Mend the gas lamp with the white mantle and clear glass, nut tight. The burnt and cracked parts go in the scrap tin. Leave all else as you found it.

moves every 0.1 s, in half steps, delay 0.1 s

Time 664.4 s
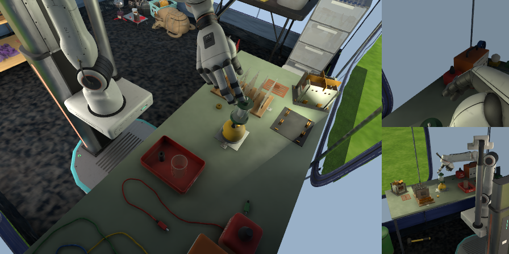C553 R544606377559580489483500402114t521499679i533635678m509634678r486557594l470556585e406546413

R481500536503474520500i500490500m500488500
R486514539502472521500t500502498i500489500m500488500
R491524538502470521500t500509500i500489500m500488500
R495532536500470520500t500512500i500489500m500488500
R499540534499470522500t500512500i500489500m500488500
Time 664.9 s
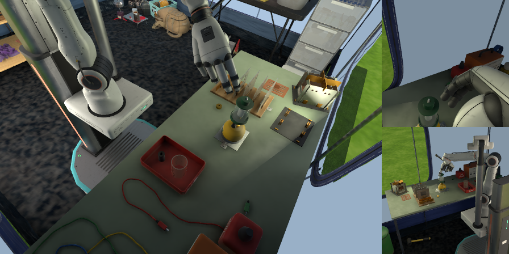C553 R540611388544590504509499400085t521509677i534617678m509613678r486557594l470556585e402547413

R504548535497470520500t500511500i500488500m500488500
R506552535497470520500t500511500i500488500m500489500
R506558535496470519500t500511500i500488500m500494500
R509562534494470518500t500511500i500494500m500497500
R510566533494470518500t500511500i500496500
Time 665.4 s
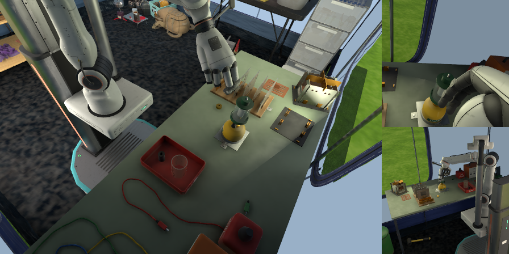C553 R541627398523597509538500407051t521527677i534599678m509599678r486557594l470556585e409546413

R513570532491470518500t500501500m500498500
R515576534490470517500t500504499i500496499m500496499r500500497l500500498
R516580535491470516500t500503500i500500499m500500499r500500499l500499500
R514580531490472513500t500505499i500499499m500499499l500500499
R512580527492476511500t500500501i500502501m500502501r500500501l500500501
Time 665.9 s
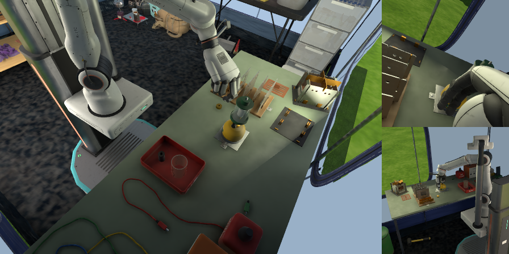C553 R544648407504600503562500422042t522534676i534597677m509597677r486557593l470555584e422546415

R508568519494484508500t500502500i500500501m500500501
R503546510498492503500t500507499i499497500m500497500r500501498l501500498
R499522502t500501500i500501500m500501500r500500501l501500500
Ri500502500m500502500r500500501
hold
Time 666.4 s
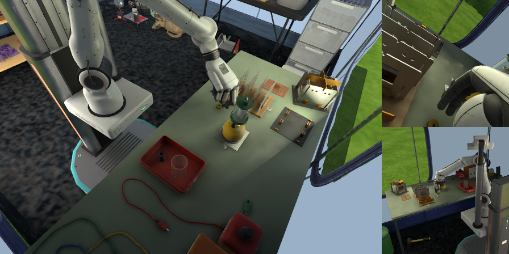C553 R545660410500600500568500427040t521536676i534598678m509598678r486557594l470555584e429547416

hold
Rt500499500
R498504499
R500512500500498500500
R499522502
R497532500
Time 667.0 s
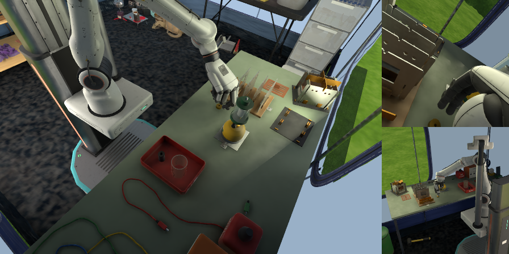C553 R545663410500600500569500427042t521535677i534598678m509598678r486557594l470555584e430547416

R497532500
R497526500
R498514499
R498504499
hold
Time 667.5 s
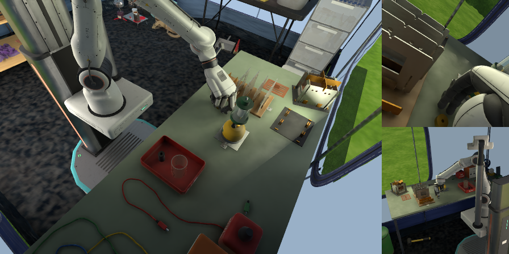C553 R545668411500600500569500427042t521535677i534598678m509598678r486557594l470555584e434548417

hold
Rt500505500i500494500m500494500
Rt500511500i500488500m500489500
Rt500512500i500487500m500488500
Rt500511500i500492500m500489500
Rt500499500i500494500m500499500
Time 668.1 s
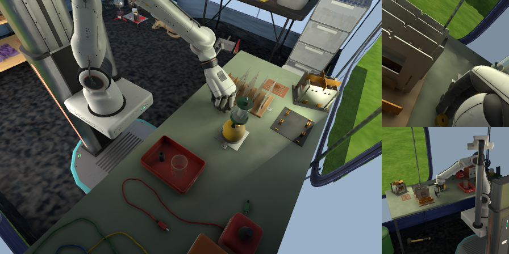C553 R545668411500600500569500427020t521545677i534585679m509586679r486557594l470555584e433548417

Rt500503498i500498499m500498498r500500499
Rt501509497i499497498m500496497r500500496l500501497
Rm500497498l501500496
R498492499i499497499m500496499r500500496l501501496
R498482499r500500496l501501496
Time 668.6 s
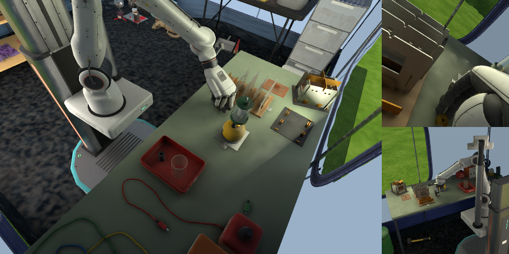C553 R545668411500600500569500427019t522546676i534585678m509587678r486557589l470556581e433548417

R501462496500498500500r500500496
R503440492500494500500r499501496l500501497
R507422488500486500500t500508498i499496499m499495498r499501496l500501497
R513410482500478500500t500510498i499495499m499494498r500501496l500501497
R517404478500472500500t501511497r500501496l500501497
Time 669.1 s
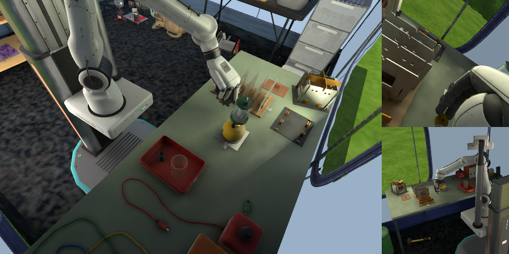C553 R547651408500600500576500435019t521546676i533585678m509586678r486558583l470558575e425546415

R516402475500468500500t501512497i499494498m500494497l500501497
R517404470500466500500r499502498
R518404469498466499500
R517408468498466499500m500494498r499502499
R515412464500466500500
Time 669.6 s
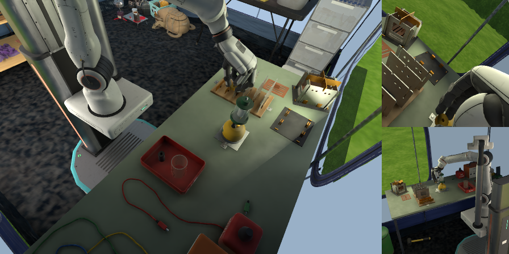C553 R553625401500600500593500462018t522546676i533584678m509586678r485560580l469559572e418546414

R513422460500466500500
R512426457500466500500
R509434454500466500500
R507444448500466500500
R503462440500466500500
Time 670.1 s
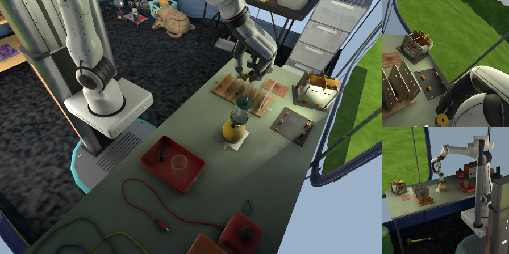C553 R557606389500600500600500494018t522546676i533584678m509586678r485560580l469559572e424546411

R497480433500466500500
R496500432500470500500
R493522440500478500500
R491532458500486500500
R493530480500492500500
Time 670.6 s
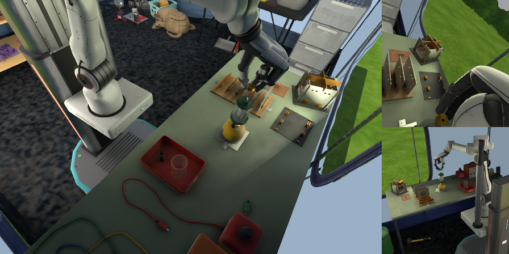C553 R556608374500600500598500519018t522546676i533584678m509586678r485560580l469559572e431548406

R496520495
Rt500509497i500496499m500495498
Rt500507498i500497499m500496498
hold
hold
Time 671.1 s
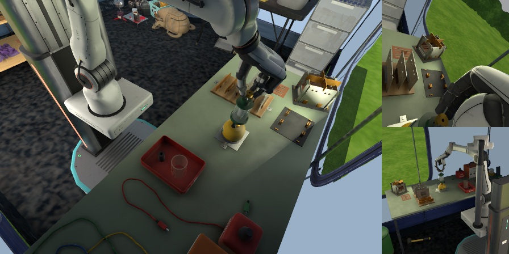C553 R556610373500600500598500520019t521546676i534585678m509586678r485560580l469559572e432548405

R497504500
R496510502
R496512502
R497510500500504500500
R498504499500524500500
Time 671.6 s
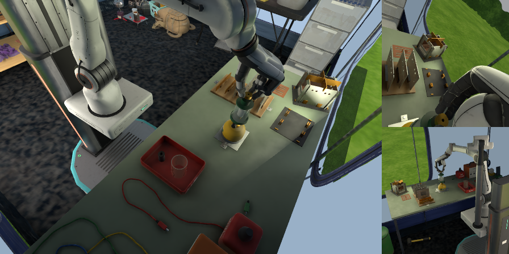C553 R556613373500600500598500519019t521546676i534585678m509587678r485560580l469559572e431548406

R498500499498544499500
R497496500498554499500
R497496500498556499500t500510497i499495499m499494498
R497498498498556499500t501511497
R497496498498554499500t501511497
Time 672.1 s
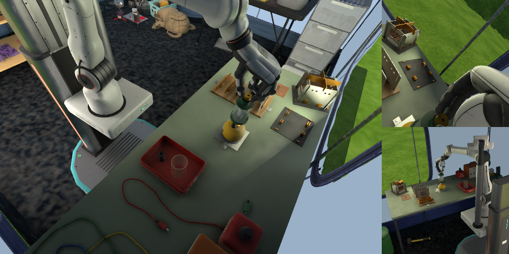C553 R556614373500600501596500471018t521546676i534585678m509586678r485560580l469559572e425547410

R498496499500554500500
R498498499500558500500
R498498499498564499500
R497496498497568500500
R498498496499574502500
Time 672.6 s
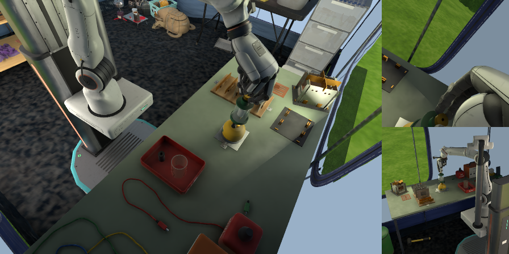C553 R556614373501600501558500419018t521546676i534585678m508586678r485560580l469559572e428547411

R498498496499584502500
R496498495499588502500
R496500495500586503500
R496498495500580503500
R495496496500552503500
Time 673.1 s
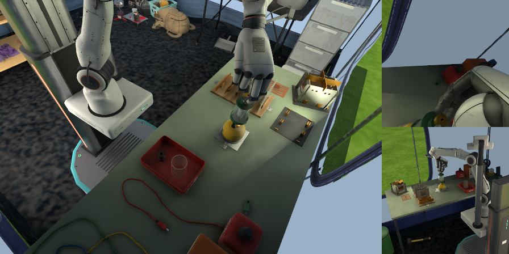C553 R556614372502600499490500401018t522545676i534584678m508585678r485560580l469559572e450553412

R495492496
hold
hold
Rt500510498m500497499
R495492496502500501500t500504499i500498499m500499499
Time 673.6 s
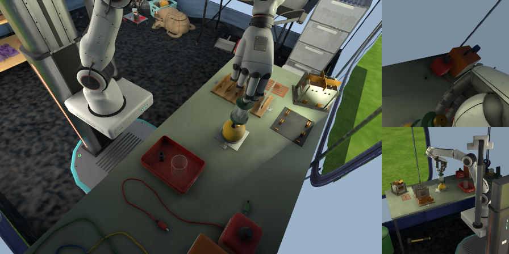C553 R556613372501600499481499402018t522545677i534584678m508585678r485560580l469559572e454555412

Rt500499500i500501500m500501500
hold
Rt500499499i500502500m500502500
Rt500499499i500503500m500503500
Rt500496500i500506500m500506500r500499501l500499501
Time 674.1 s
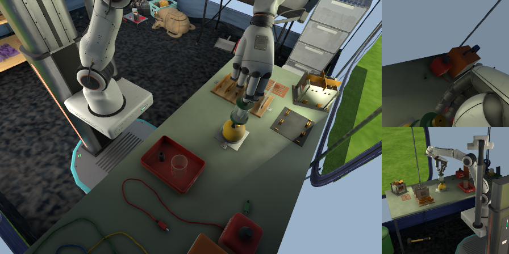C553 R556613372500600500481500402023t521542676i534587678m508587677r485560580l469559572e454555411

Rt500490500i500512500m500511500r500500505l501498505
Rt500488501i500514500m500513501r500498505l501498504
Rt500493500r500498509l501498508
Ri499504500r500498507l500499505
Rr500499506l500500504
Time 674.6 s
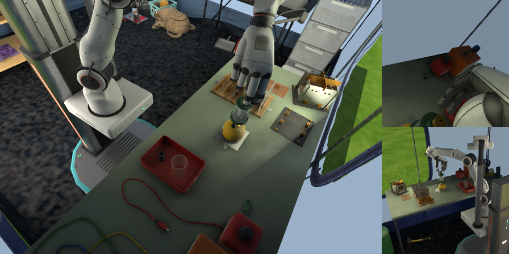C553 R556613372500600500481500402050t521531676i534602678m508602678r486557590l469556581e454555411

R497500498m501501500l501500502
R496502485r500500503l501500502
R497506470500498500500l501500502
R512504467500486500500l501500502
R529500472500470500500
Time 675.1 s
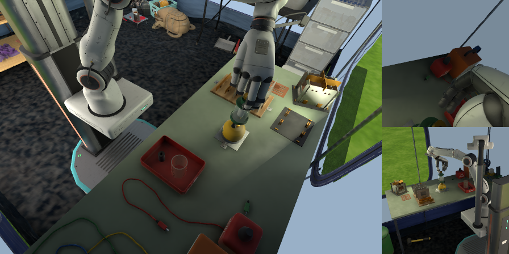C553 R558614367500600500489500401055t520526677i533602678m509602678r486557594l470556584e454555410

R527498468498464499500
R516498462498462499500t501507500
R496496465500462497500t499508500
R483496472500460497500t497508500
R471496488500460497500t493505499
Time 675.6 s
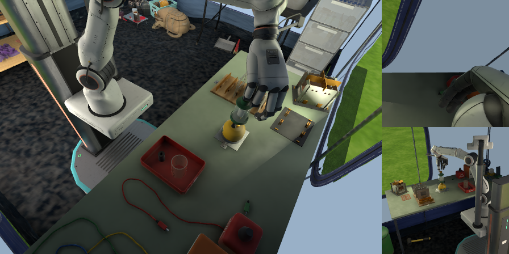C553 R561614359499600500521501402047t528534677i533602678m509603678r486557594l470556585e448552408

R468496506498460499500t491501499
R475498524498462499500t493496500
R487500538500462497500t496494500
R502498544500462497500t499492501
R516498545500462500500t501491501
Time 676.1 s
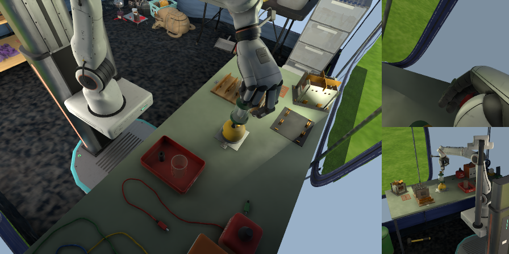C553 R557614365500600499555500416046t515535675i533602678m509603678r486557594l470556585e433548410

R532498537500462500500t505493501
R542498524501462498500t508497501
R542498507501462498500t509502501
R537498490501464498500t507506500
R527498478501464498500t503509499
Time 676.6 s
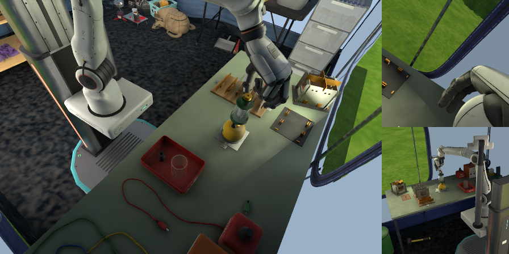C553 R567614371499600500581501441058t524523678i533602678m509603678r486557594l470556585e437549409

R511498468500462497500t499510499
R492498471501462496500t495509499
R475498476501462498500t490505499
R464498491501462498500t488498500
R460502510501462498500t491492501
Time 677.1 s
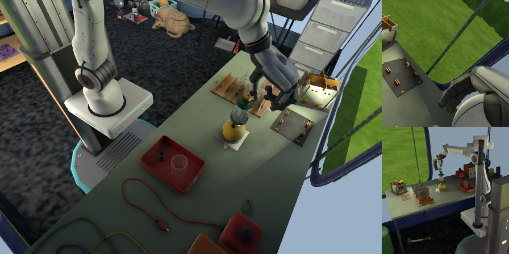C553 R566614366500600500596500473039t523542674i533602678m509603678r486557594l470556585e436549406

R463500530500460500500t494488502
R475500544502462501500t499487502
R493500550502462501500t503490502
R507500548502462501500t506496501
R521500538502464501500t506500500
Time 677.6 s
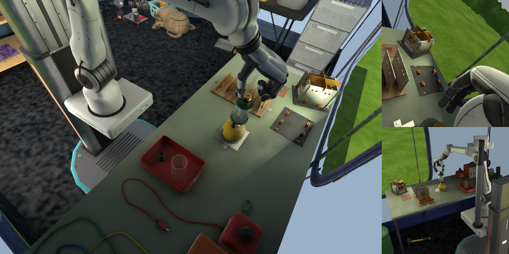C553 R561614376500600499600500510057t517524677i533602678m509603678r486557594l470556585e433548406

R530500527503464500500t505504500
R531500508503464500500t502507500
R527500490502462501500t500510499
R515500476500462500500t496509499
R501500466501462498500t490507499
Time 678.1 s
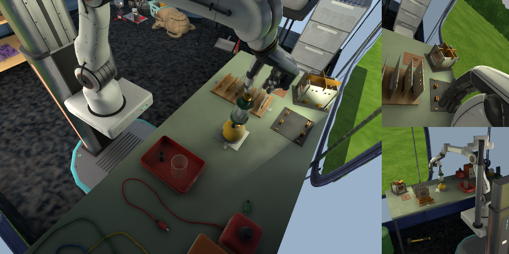C553 R568614380500600500590500544047t531534676i533602678m509603678r486557594l470556585e446553400

R482500467500462500500t488499500
R466504472500460500500t490493501
R454502488502462501500t494487502
R448502506500462503500t500484502
R454500525500462503500t504488501
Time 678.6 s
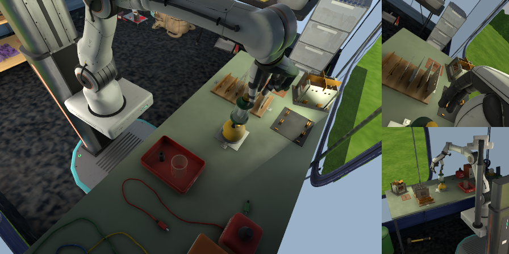C553 R561614375501600500568499573050t512531676i533602678m509603678r486557594l470556585e450555395

R466500539500464503500t508494501
R483500542502464504500t508500501
R498498543502462504500t506503500
R510500533500462503500t503507499
R519500522500464503500t500510499
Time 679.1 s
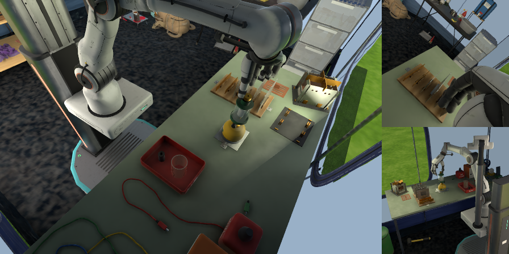C553 R557614386501600500538499592059t527522677i533602678m509603678r486557594l470556585e455558395

R517500510500476503500t495510499
Rt490508499
Rt491503500
R498500496t495501500
R498500496t497499500
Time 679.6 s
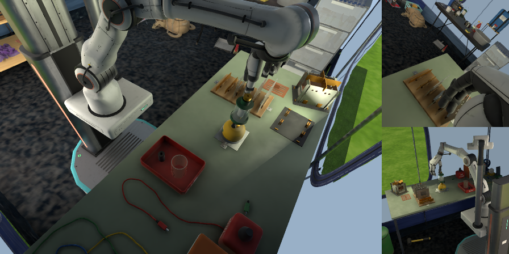C553 R560614387500600500528500596046t520535676i533602678m509603678r486557594l470556585e461561394

R504498488500490500500t498498500
R511498476500480500500t499496500
R512500464500484500500
R504500461t500491502
R489500462499500502500t501489502
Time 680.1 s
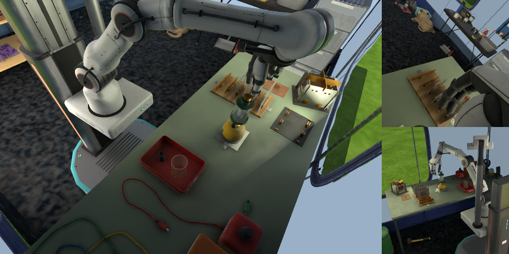C553 R562614380500600501518499598046t517535676i533602678m509603678r486557594l470556585e469568389

R474500468t503490502
R464498481t506492501
R461496496
R466498512t504500500
R472498524t501504500
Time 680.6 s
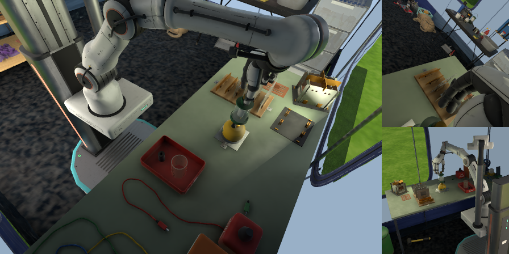C553 R555614378500600500519500598056t522525677i533602678m509603678r486557594l470556585e462563390

R487496530t499505500
R500498533
R514500531t498504499
R526498525
R534498508t494506499
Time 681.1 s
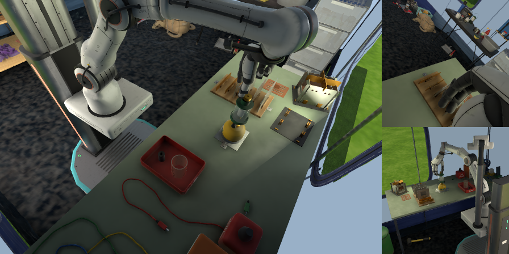C553 R555614385499600500519500598052t529529677i533602678m509603678r486557594l470556585e461562393

R538500493t489504499
R530500477t486499500
R516500465t489493500
R498500459t494491501
R484500461t498490501
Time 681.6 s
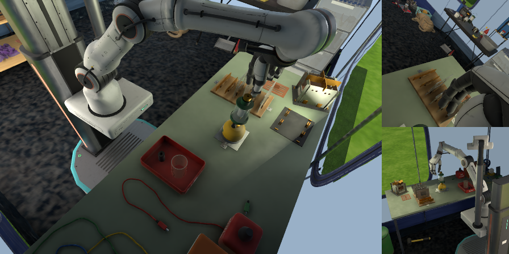C553 R562614379500600500518500598047t514534676i533602678m509603678r486557594l470556585e469569389

R472498471t502491501
R466498485t504494501
R473498482t505499501
R485500474t505502501
R494500478t503503500
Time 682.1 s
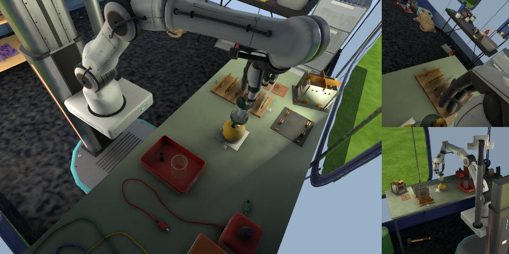C553 R556614374500600500519500598053t520528677i533602678m509603678r486557594l470556585e465566387

hold
R497498500t501502500
hold
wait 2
Rt500506500i500494500m500494500
Rt500511500i500489500m500488500
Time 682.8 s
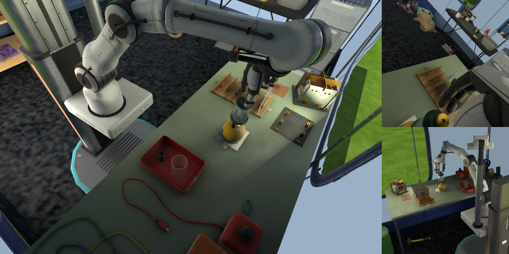C553 R556614373500600500519500598047t521533677i533600678m509601678r486557594l470556585e465567387

Rt500513500i500487500m500487500
Rt500512500i500487500m500487500
Rt500502499i500498499m500498499
Rt501508497i500497498m499496497r500500498l500500498
Rt502518494i499494497m499492496r500500496l500500496
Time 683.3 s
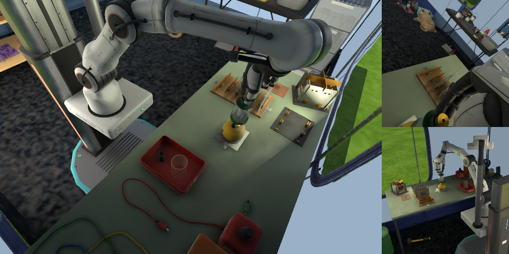C553 R556614373500600500518500598020t522545676i533586677m509588677r486557593l470556583e465567387

R497498500t502524492i498490497m499489496r500500496l501500496
R497498500500514500500t502520494i499493498m500491497r500500496l501501496
R499498502500540500500t501515496i499495499m500493497r500500496l501501496
R500496500501560498500t501517495i499494499m500491497r500501496
R498496499500570497500t501521493i499492498m499490496r500501496l500501497
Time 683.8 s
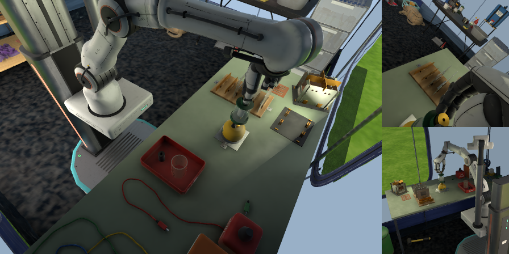C553 R556615373499600501543500590019t522546676i533585677m509587677r486557587l470557577e458561390

R498498499498578496500t502522493m499489496r500501496l500501497
R500498497498582496500t502523493i498490497m499488496r500501496l500501497
R500496497498578496500r500501496l500501497
R500496497496572495500r500501497
R501496496495570496500
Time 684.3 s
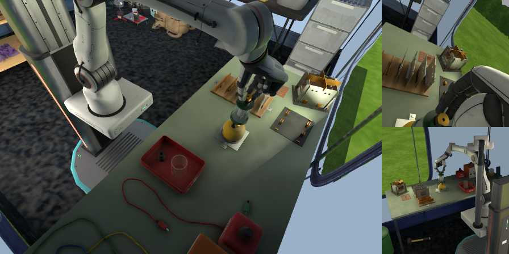C553 R556615373499600501595500533018t521546676i534584677m509587678r486559580l469559573e437549402

R502496494497564498500m500488495r499502499
R502496494497558498500
R500496493497556498500
R500496493497556498500
R500496493496556499500
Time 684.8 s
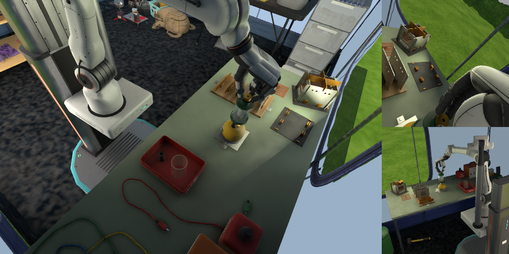C553 R556615373500600502599501483018t519546676i534583677m509587678r486560580l469559572e427547409

R499496492496556499500
R500498490497556500500t507524492r500501499
R500498493497558500500
R499498494497562500500
R499498494497568500500
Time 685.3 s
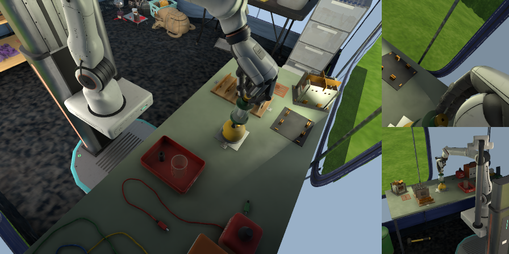C553 R556615373501600501575500434017t517546676i534583677m509585677r486561579l469559572e426547411

R502498494498574503500
R500498493498582503500t510524492i498491496m499491496
R500498493498588503500
R498500493499588502500
R499500494500586503500t514525493
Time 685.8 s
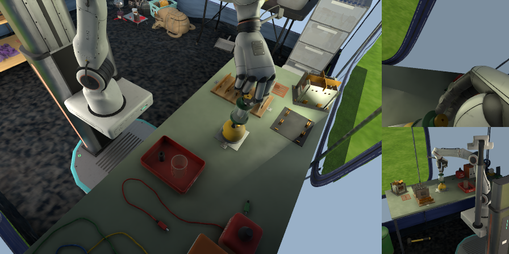C553 R556615372502600500502500400015t513546676i534583677m509582676r486561579l469559572e444551412

R502500494500574503500
R504500495499544504500t518524493i497490497m500495498
Rt511524493i498492498m500493497
hold
hold
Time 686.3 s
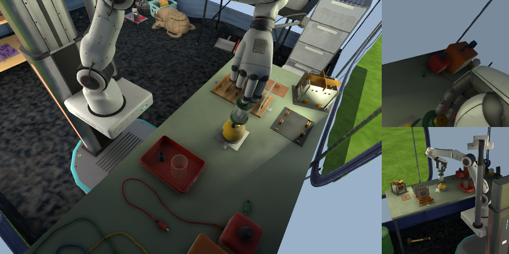C553 R556615372500600500476500403014t510547675i534583677m509583676r486561579l469559572e456556411

R499500494500530500500
R499500494500556500500
R499502494502542501500t515523493
hold
Rt518522494m499491496
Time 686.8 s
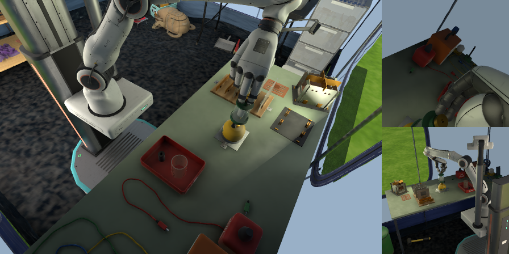C553 R556615372501600500451500413013t508548675i534583677m509582676r486561579l469559572e465561410

hold
Rt514517496i498494498m500494497
Rt504506499i499498499m500499499
R502498494t500499500i500501500m500501500
Rt500499500m500502500
Rt502499500i500502500m500502500
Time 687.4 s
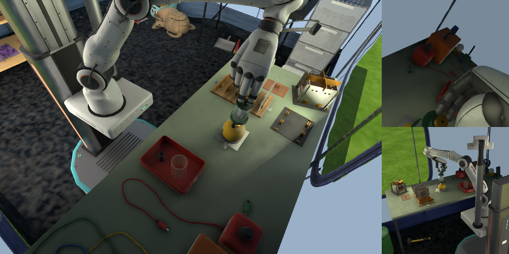C553 R556615372500600500451500413017t506545675i533584677m508583676r486561579l469559572e465562410

Rt502499500i500503500m500503500
Rt505496500i500506500m500507500r500499502l500499502
R497498500t511489501i500512501m501513501r500496504l501497504
Rt514483501i500516501m501516502r500498508l501497508
Rt510484501i500516500m500515501r500499505l501499505
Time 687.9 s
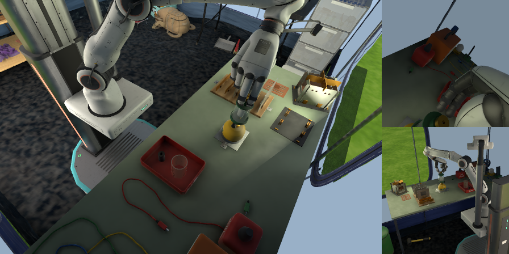C553 R556615371500600500451500413043t517533676i533597678m509598677r486558585l469556577e466562410

Rt504492501i500510500r500500503l501500503
Rt500498500r500500503l501500502
Rt500501500l500500502
Rr500500503l500500503
Rr500500503
